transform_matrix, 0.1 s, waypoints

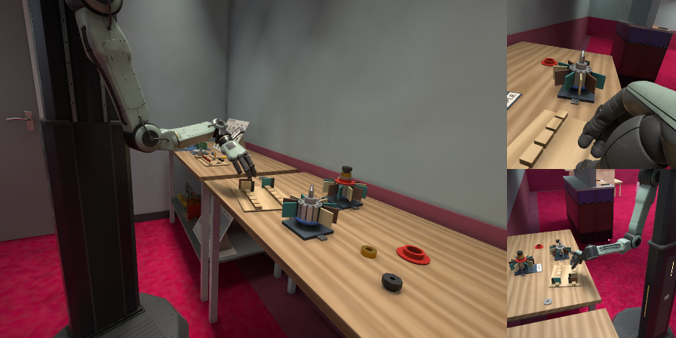R 243 486 100, 36 33 -87, 84 -52 15, 14, tips 19 40 149, 31 73 150, 8 73 150, -14 48 80. Base. Camera 923 -235 372, -66 71 -24, 73 69 6
matrix: 0.407 0.840 0.359 0.243 0.786 -0.522 0.331 0.486 0.465 0.148 -0.873 0.100; gripper: 0.014; thumb: 0.019 0.040 0.149; index: 0.031 0.073 0.150; middle: 0.008 0.073 0.150; ring: -0.014 0.048 0.080
base: 0.000 0.000 0.000

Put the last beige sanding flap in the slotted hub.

matrix: 0.397 0.850 0.345 0.209 0.792 -0.507 0.339 0.499 0.463 0.139 -0.875 0.085; gripper: 0.015; ring: -0.014 0.048 0.079
